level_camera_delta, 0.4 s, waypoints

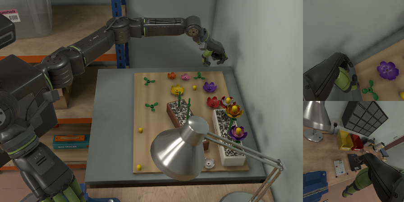R -184 636 368, 0 100 0, 79 0 -61, 96, tips 15 -12 123, 21 106 124, 4 106 125, -13 107 122, -28 104 102. L 269 929 1167, 0 100 1, -99 0 -14, 15, tips 17 -26 106, 17 -68 108, 6 -44 74, -10 -40 66, -21 -39 60. Base. Camera 998, 0 70 71, 100 0 0

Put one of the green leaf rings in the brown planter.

R500500500500500500500 L483496495500449499499t500501500i500500500m500500500r500500500l501500499 B500500500
